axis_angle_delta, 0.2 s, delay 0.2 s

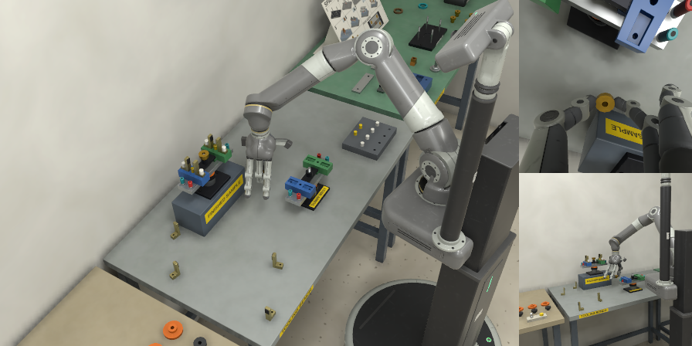R 598 214 103, 0 1 -100, -53 85 0, 28, tips 0 -27 175, 30 103 173, 0 24 178, -30 109 170. Base. Camera -455 1213 1494, 53 -49 -69, -72 -69 -6

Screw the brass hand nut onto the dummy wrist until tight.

position: -5.1 -3.9 5.2; rotation: -0.02 -0.01 1.00 27.0; gripper: 1.3; thumb: 0.0 2.0 -0.7; index: 0.0 0.5 -0.4; middle: 0.0 -3.0 -1.3; ring: 0.0 0.0 0.0
